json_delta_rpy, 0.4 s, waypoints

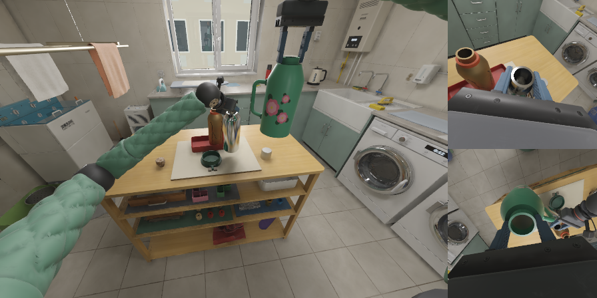R 637 -284 534, 0 0 -100, 9 100 0, 51. L 835 -155 314, 65 -57 -51, -66 -75 0, 41. Base. Head -8 35. Camera 151 -17 572, 81 -11 -58, -14 -99 0

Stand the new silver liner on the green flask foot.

{"right": {"position": {"x": 1.0, "y": -0.6, "z": 0.2}, "grip": 0.38}, "left": {"position": {"x": -12.9, "y": 98.3, "z": 11.5}, "rotation": {"roll": -0.3, "pitch": -0.2, "yaw": 5.8}, "grip": 0.34}, "base": {"forward": 0.0, "left": -0.1, "turn_left": 0.0}}
